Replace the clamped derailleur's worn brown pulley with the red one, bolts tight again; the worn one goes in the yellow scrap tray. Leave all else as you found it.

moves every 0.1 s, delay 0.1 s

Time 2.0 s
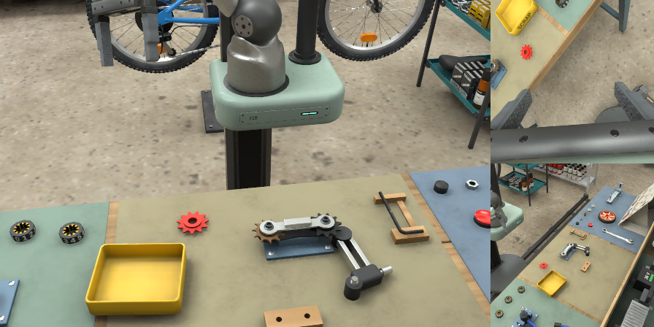C538 R450593438506588453422533553110e442543556

hold
B500495500
B500483500
B500468500
B500455500
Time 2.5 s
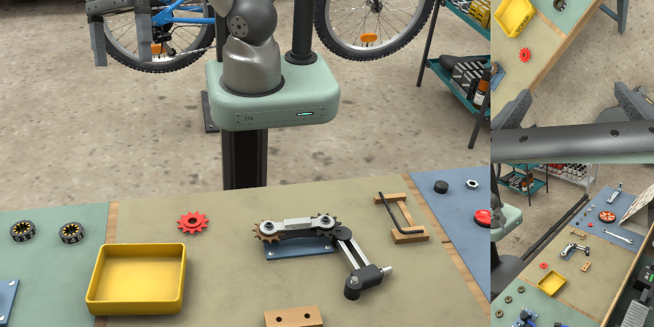C538 R443593437505588453422533553110e435543555

B500448500
B500446500
B500450500
B500459500
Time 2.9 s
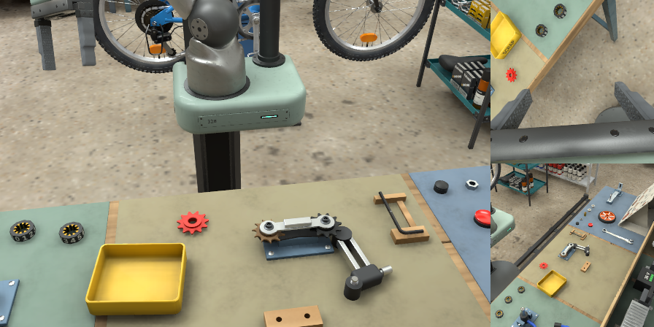C538 R419593434506588453422533553110e412543552

B500473500
B500489500
hold
hold
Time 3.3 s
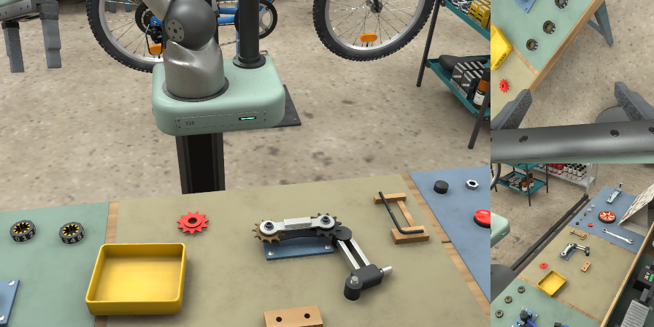C538 R412593433506588453422533553110e405543551

hold
hold
hold
R505501498501505497500
R512501496502512493500
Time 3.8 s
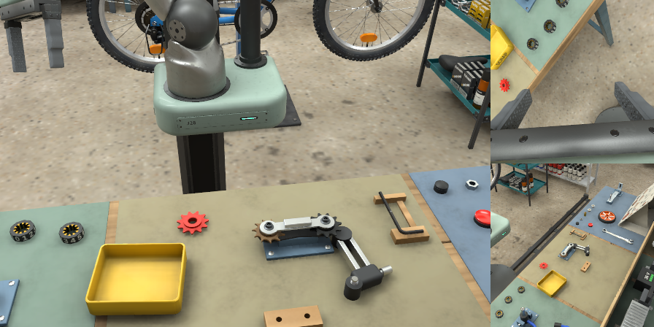C538 R413593433506588453423534554110e406542550

R521502492504520487500
R529503490506529482500
R537505487508537479500
R542506485510542476460
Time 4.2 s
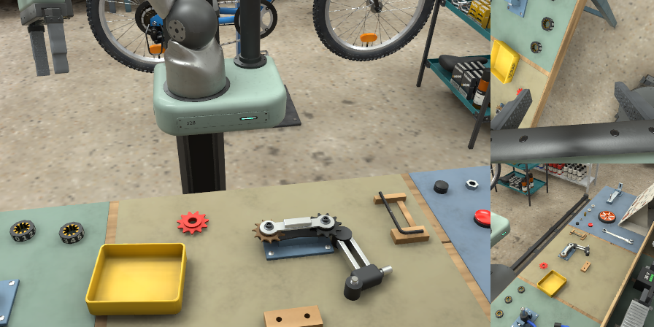C538 R423595429509590457456542579110e417531543

R544506484511544476460
R543506484512545477460
R544507485512545477470
R543507484513545478500
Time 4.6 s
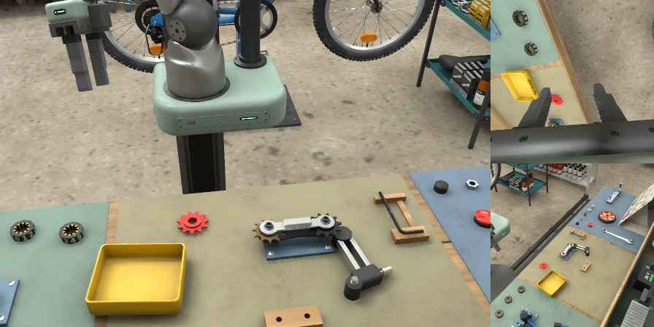C538 R443598422515592465531529590041e437518528

R543506484514546479500
R544507484515546481500
R544508485516546482500
R544508484516546482500
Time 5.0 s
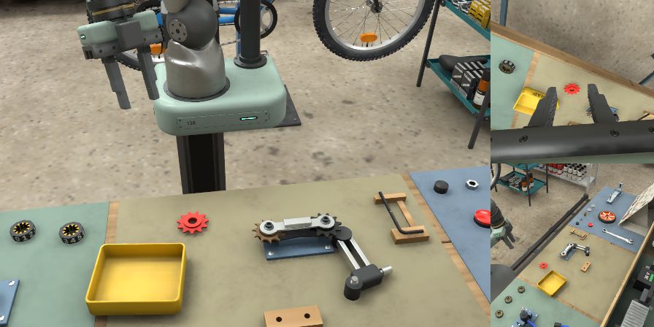C538 R462601415521594473587494548040e461514513

R544508484517546483500
R544508485518546484500e552508471
R544509484519546485500e551512472
R544509485519546486500e548515473
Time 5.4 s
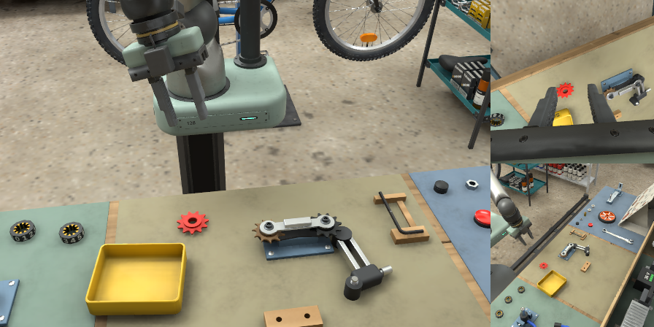C538 R482605408528594481591468475040e485517500

R543510484520547487500
R544510484521546488500
R544510484522546489500
R544510485523546490500
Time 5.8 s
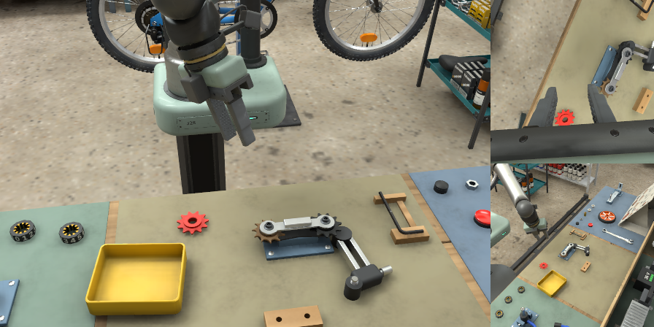C538 R502609400535593488544473414040e504526489

R543510485524546491500e535527478
R543511484525546492500e533529479
R544512484525545494500e528528480
R544511484526545495500e523528480
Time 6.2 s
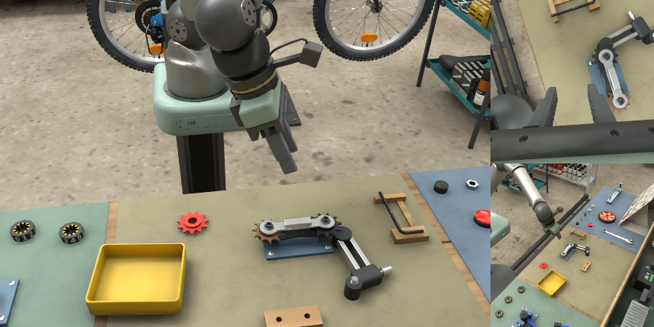C538 R521614394541591497474508404040e518538480

R543512484527545495500e520528480
R542512485526543496500e516527481
R538511486524539498500e512524483
R532509488521533498500e509521485
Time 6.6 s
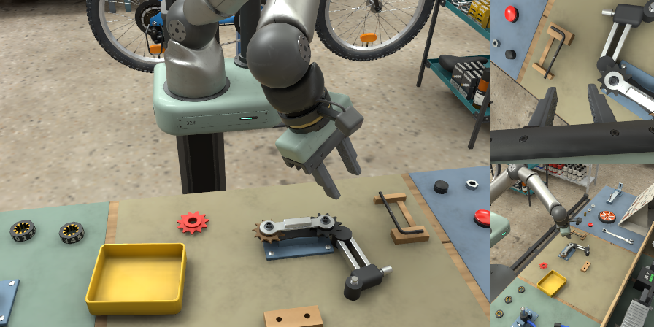C538 R540619387546589505425542450040e525550471

R523507492516524498500
R514504495510515499500
R507501497505507500500
R502501499501502500500
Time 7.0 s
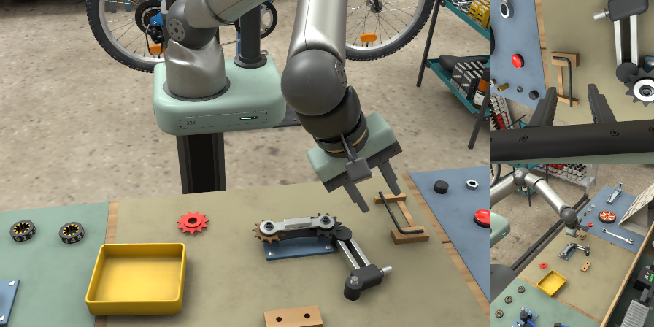C538 R549622383549587508415550486040e527555467

R500500500
hold
hold
hold
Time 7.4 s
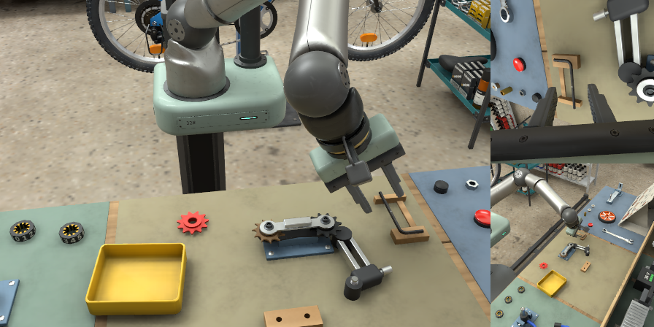C538 R549622383550586508415550486040e527555468

R502504503500500500473
R505509507500501500500
R507514510
R508517511500501500500
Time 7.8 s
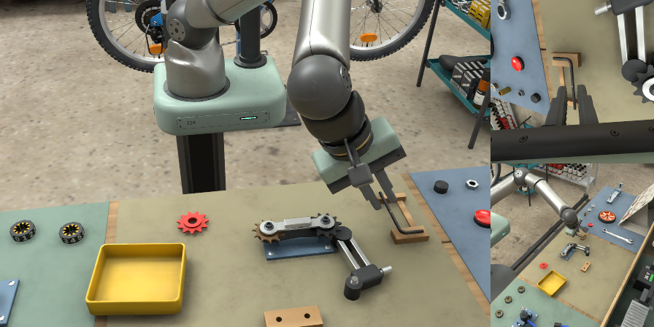C538 R551625386550586507415550487013e529555470

R508516509
R506513506
R505511503
R505509502e506506502
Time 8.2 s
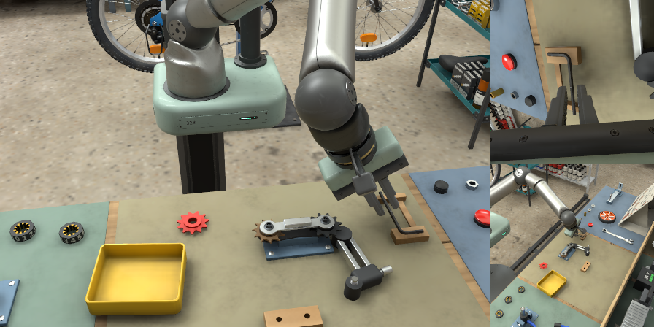C538 R554631389550586507414550488013e531556471

R504506501
R503504500
hold
R500501500
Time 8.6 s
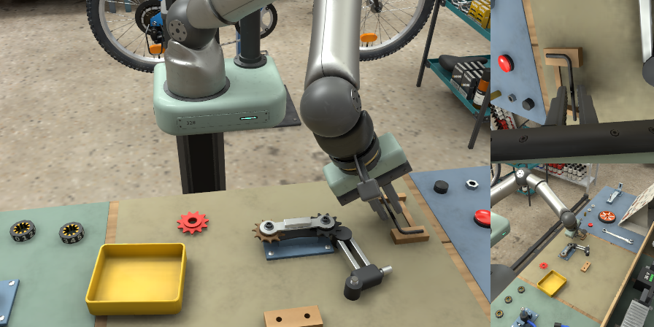C538 R556633389550586507414550488013e532558472

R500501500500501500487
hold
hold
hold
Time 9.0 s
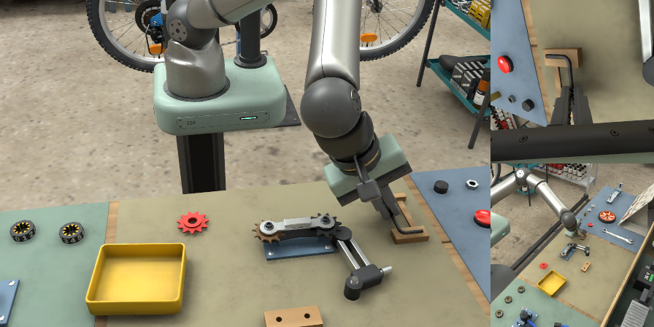C538 R556634389550586507414550488004e533558472

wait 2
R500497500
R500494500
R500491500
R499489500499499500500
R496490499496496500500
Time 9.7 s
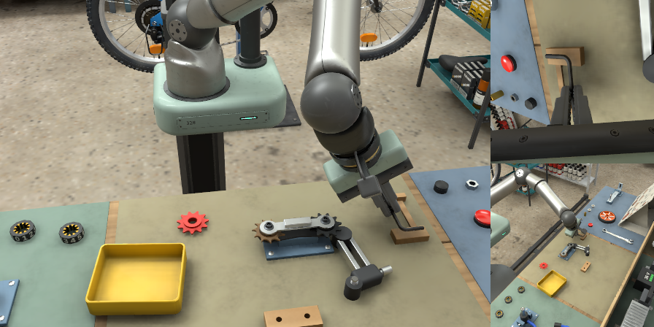C538 R556631389550586507414550488004e532556472

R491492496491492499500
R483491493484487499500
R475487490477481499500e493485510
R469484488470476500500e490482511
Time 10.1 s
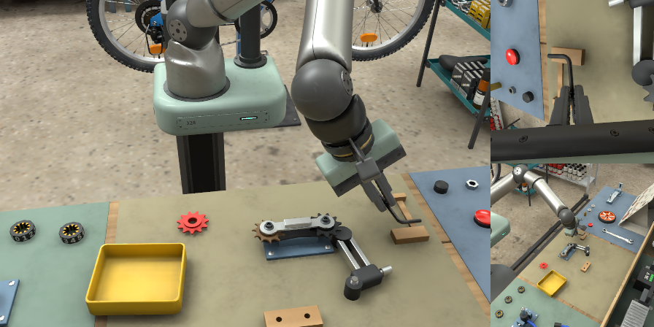C538 R550626387550586498419547465005e529551475

R465484486466473502500e486479511
R463484486465472505500e485479510
R463486486464473507500e484481507
R463489486464473509500e484484505
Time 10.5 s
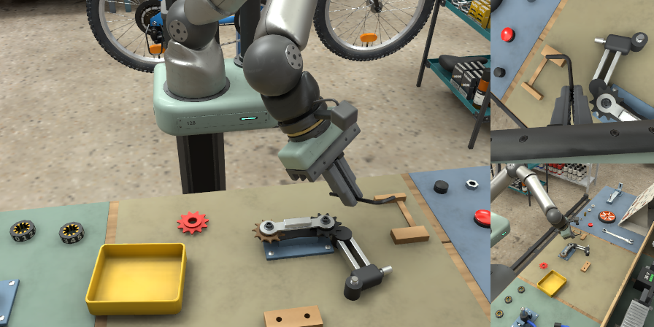C538 R534619381552582475442513420004e522542479

R463491486464474511500e484487502
R464493485463475513500e486490499
R464494486463476515500e488494496
R463497486464477517500e491499492
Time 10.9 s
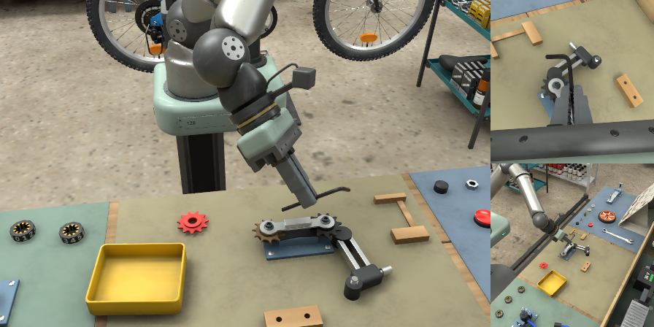C538 R518616374553570453479457412004e516537479

R464499486465479518500e495504487
R468500487468483518500e498508485
R472501489472486516500e500510485
R481502493480490512500e501510487
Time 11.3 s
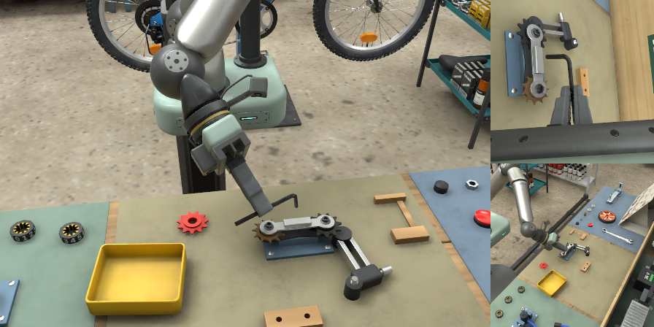C538 R503615369552556436518419444004e515540473

R488501495488494508500
R495500498494497505500
R498500500
hold
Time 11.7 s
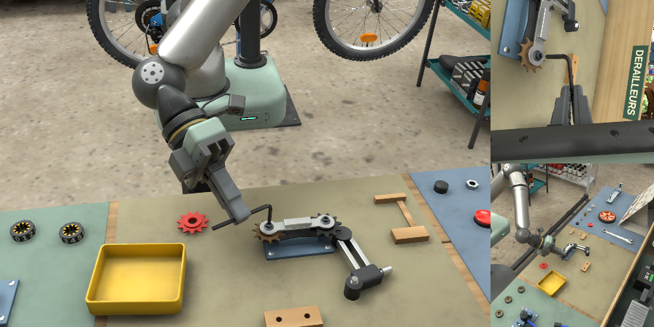C538 R498615367552550431531414460004e515542471

hold
hold
hold
R501501499500498499500
R501502499500497497500
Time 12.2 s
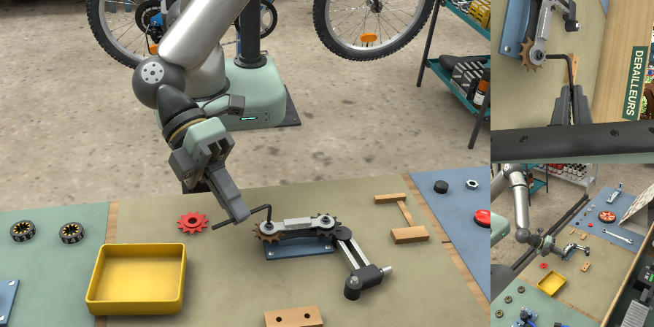C538 R498616367553550432531413460004e515542470

R501504500500495496500
R501504500500494497500
R501505499500496498500
R500506500500498499500
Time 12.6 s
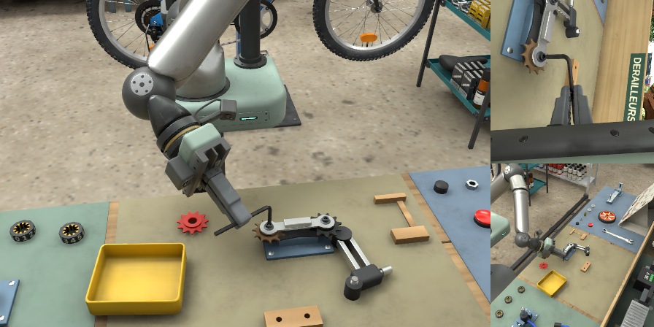C538 R499617367560547435529412462004e512544466

R500505500500499499500
R500503500
hold
hold
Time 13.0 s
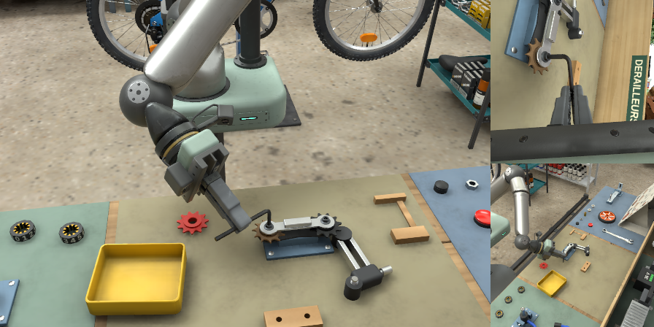C538 R499619367561547436529412463004e512545464

hold
hold
R501500500
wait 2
R502500499500497500500
R503500498500494500500
R505501497500489500500
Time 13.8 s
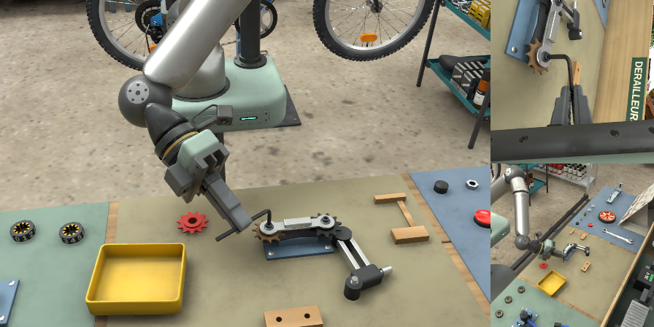C538 R499619366564547439531412464004e511545463

R506501496500486500500e492512482
R507501496500484499500e492514480
R507501496499484500500
R507501496499484500500
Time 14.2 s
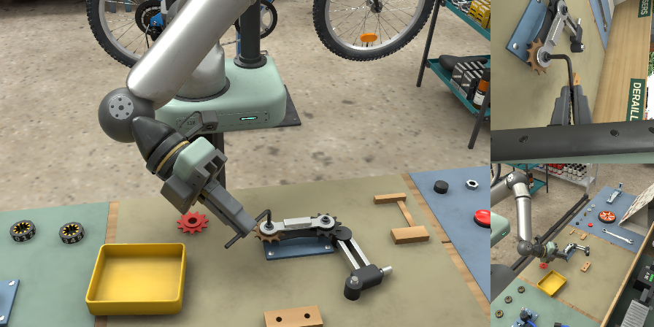C538 R501619365576547455539412472004e507550455

R507501497500484500500
R508501497500484500500
R508501498499484500500
R508501498500484499500
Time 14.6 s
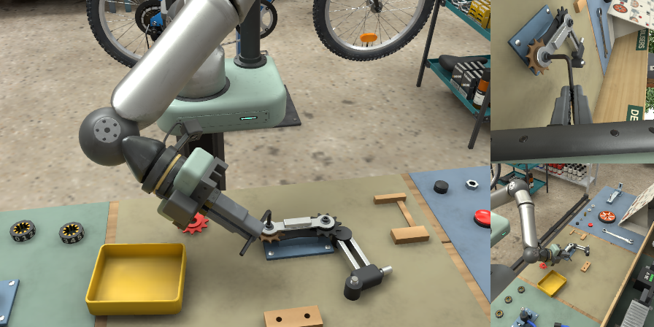C538 R504619364585547476544412483004e501556447

R508501499500485499500
R508501499499485500500e484510488
R508501500499484500500e480508488
R508501500500484500500e480509488
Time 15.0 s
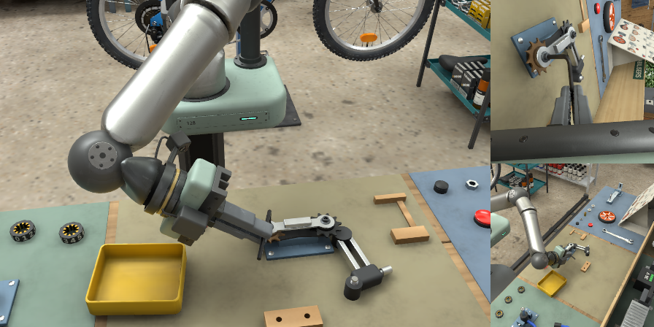C538 R507619363588547498547412494004e494561441

R507501501500484500500e481511488
R507501501500485500500e482513488
R507501501500486500500e483513489
R505501501500489499500e486512491
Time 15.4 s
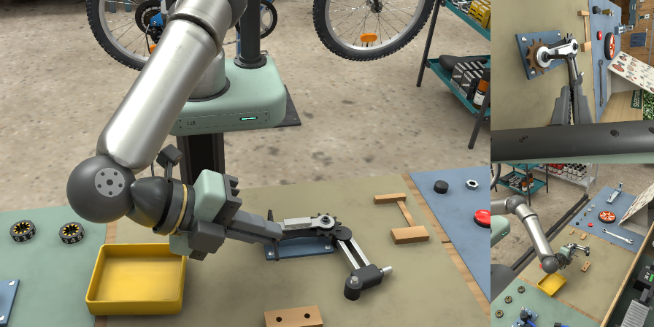C538 R510619363586547519547412505004e485567436

R504500501499493499500e491507494
R502500501499496500500
hold
hold
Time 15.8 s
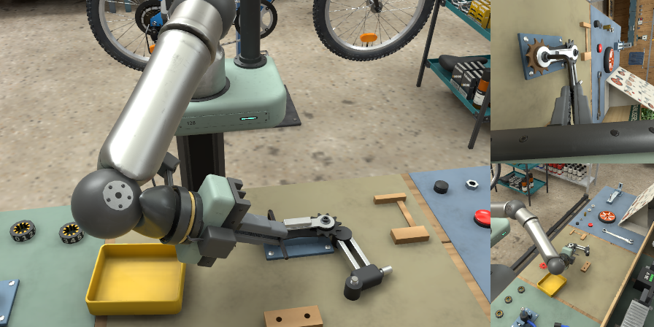C538 R511619364584547525546412510004e483569434

R498500499500507500500e499487506
R496499498500512500500
R497497499499509500500e498482509
R500496500500503500500
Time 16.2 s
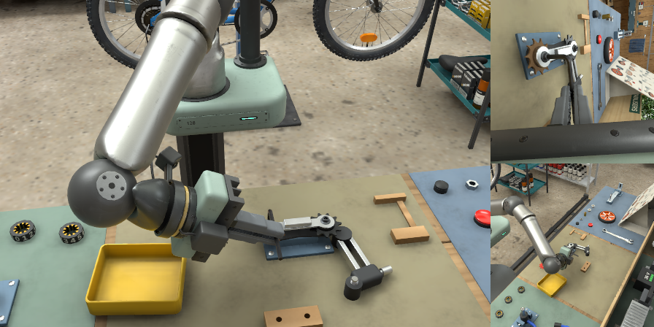C538 R510618363587547515547412505004e482563437

R500494500
R500493500
R500495500500502501500
R502498501500505503500
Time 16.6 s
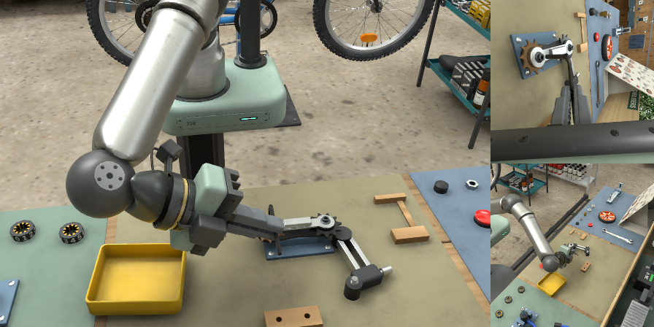C538 R510616363587547514547412504004e482561438

R504498502501510505500
R505498503501514506500
R507498504500517506500
R508498504500520505500
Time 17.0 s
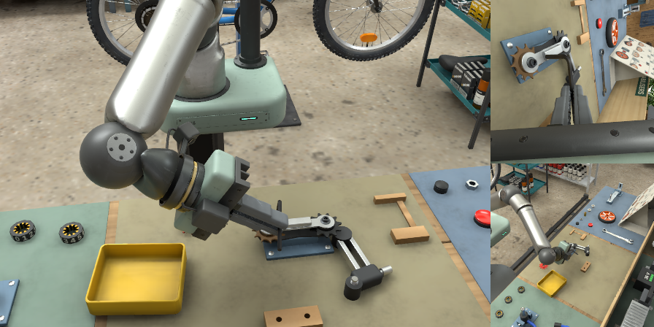C538 R512615365584554497554416493004e488551447

R507498505499521504500e519472531
R507499505499521503500
R508500504499522501500
R507500504498522499500
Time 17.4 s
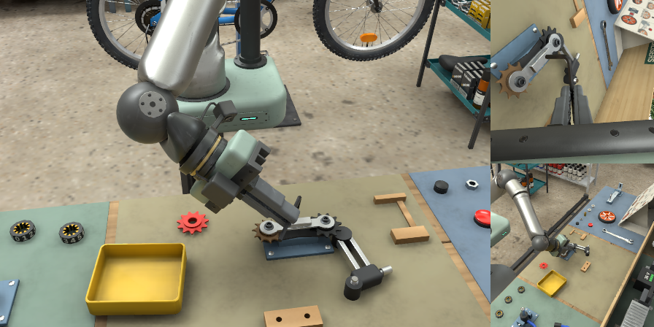C538 R516615367576557469551418476004e495539461

R507501505498521498500
R507501505497521497500
R507501504497518495500e507488521
R506501503497515495500
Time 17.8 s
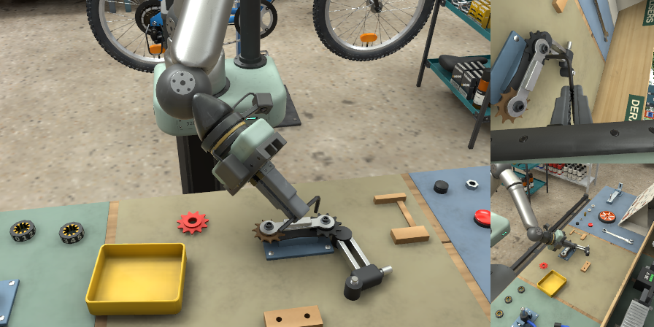C538 R519615369566551445538414465004e498532472

R504502502498511496500
R502501502498507497500
hold
hold
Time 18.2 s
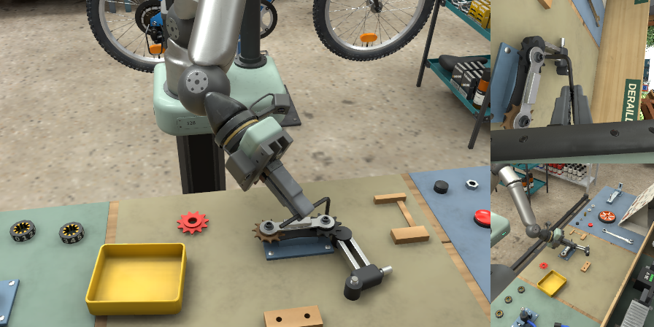C538 R520616369561547436530412464004e499530475

hold
hold
R500500500
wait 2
R499502500500501500500
R499504500500502500500
R499506501
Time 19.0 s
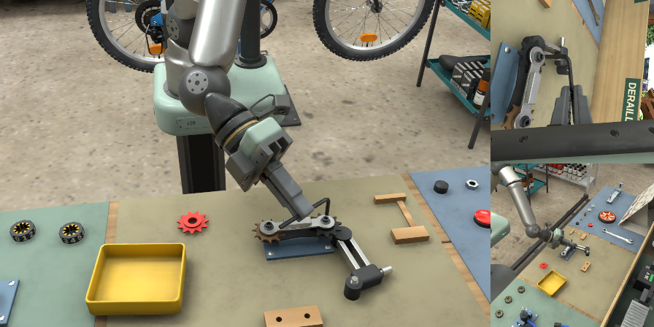C538 R520616369560547435529412463004e499531475

R499507501500501500500
R500506500
R500504500
R500502500
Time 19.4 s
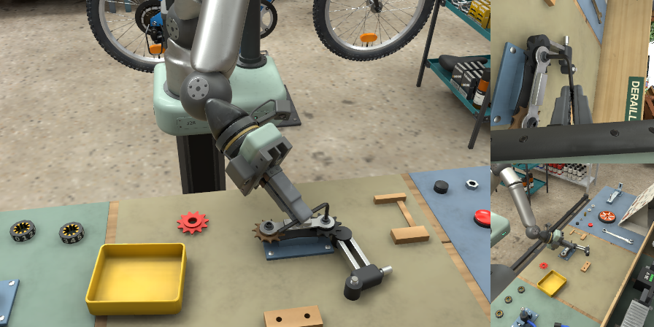C538 R520619370560547435529412463004e500531474

hold
hold
R501500499500497501500
R502500498500493501500
R504500497500489500500
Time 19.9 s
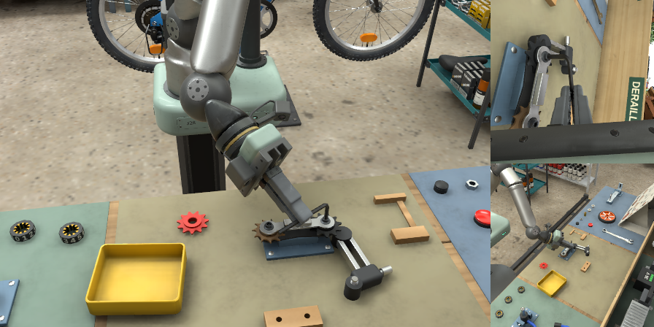C538 R520619369562547437530412464004e499532472

R505500496500486500500
R506500496500484500500
R506500496500484500500
R507500496499484500500
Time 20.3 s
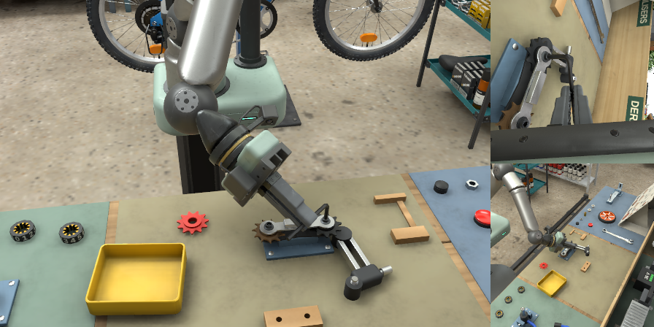C538 R522619368574547452538412471004e498537464

R507500497499484500500
R507501497499484500500e500517481
R507501497500484499500
R507501498500485500500
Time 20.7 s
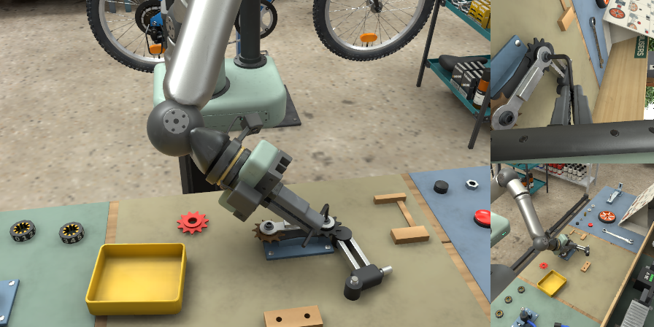C538 R525619367584547473543412482004e496544455

R507500499499486500500
R506500499499489500500
R504501500499492500500
hold
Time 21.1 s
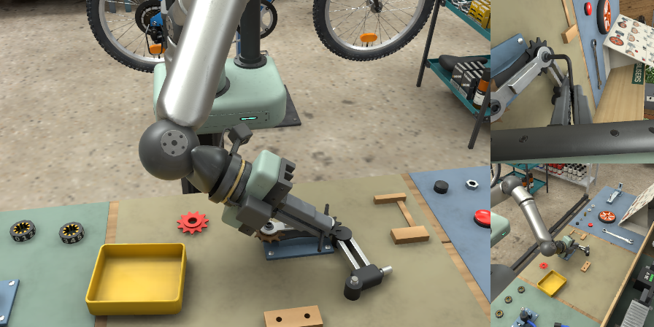C538 R527619366588547490546412490004e495550450

R501501500500499500500
hold
hold
R498500500500507500500
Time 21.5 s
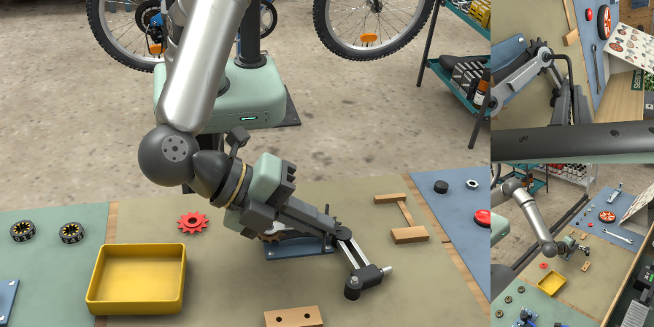C538 R527619366588547492546412492004e495550449

R495499501500512500500
R496497501500509500500
R498496500
R500494500500501500500
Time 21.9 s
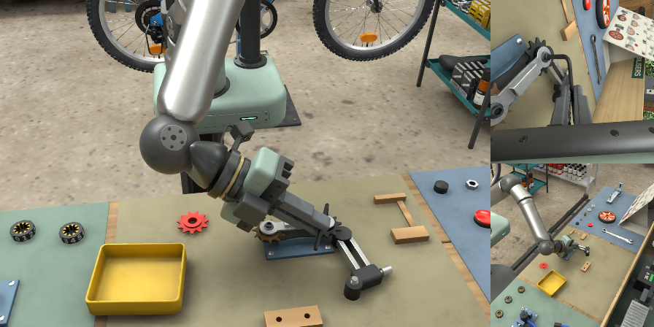C538 R526618366586547482545412486004e495546453

R500493500501501500500
R502495502505503500500
R504499503510505500500e506498504
R508501506518510501500e509497507
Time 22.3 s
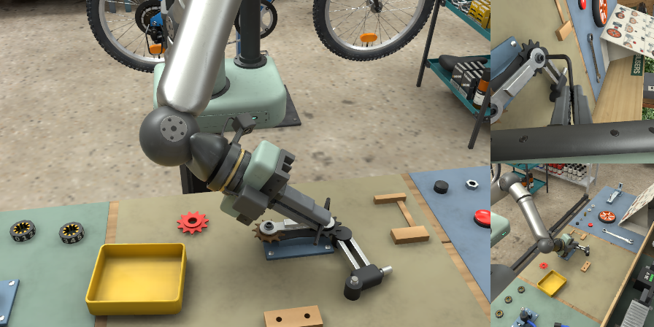C538 R526616367586548481544413480004e496544455

R511502508527514501500e510495510
R514502510533519501500e511494512
R516504511537523502500e513494513
R517505513538525502500e515495514
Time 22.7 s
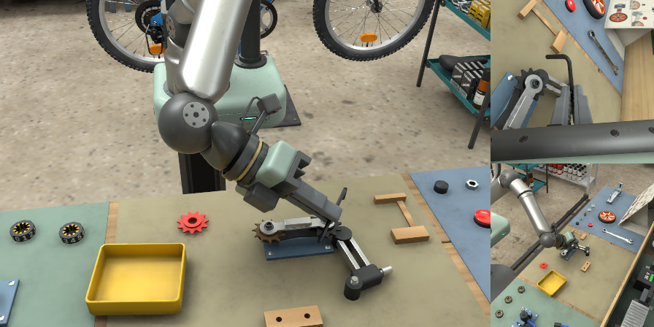C538 R532617371581557484535432435004e501542460

R517506513537527502500e515496513
R517507512536529503500e515498513
R517507512536530503500e516499513
R516507513535531503500e517501512
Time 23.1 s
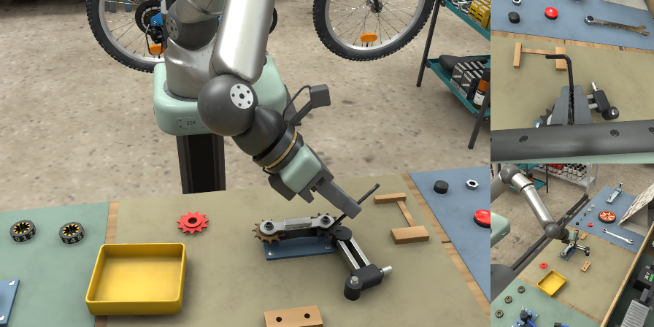C538 R539620376572568487501481402004e508541466

R516508513534532504500
R517509512532533505500
R517509512531534505500
R517510513530535505500e521507511
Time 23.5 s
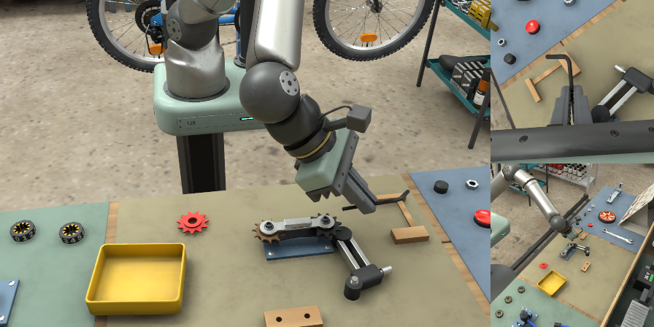C538 R547623382562578491453528416004e516542471

R516511512528535506500e522510510
R516511511525532506500e520510509
R513511510521529505500
R509511507515522504500
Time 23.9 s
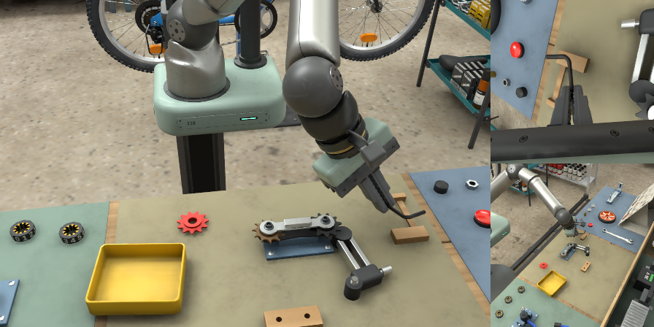C538 R554628387551586496419547466004e524546475

R506510505509515503500
R503509502505507501500
R501507501502502500500
R500505500
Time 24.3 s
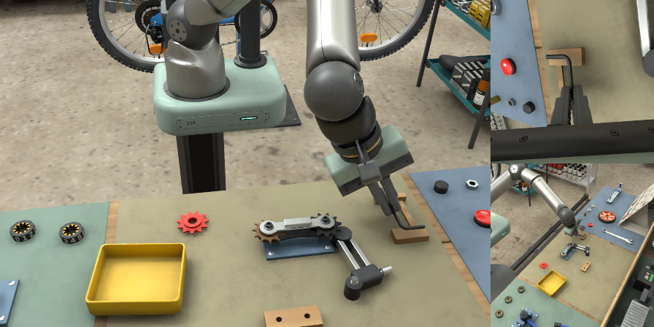C538 R556633389548588498413547488004e527549475

R500503501
hold
hold
hold
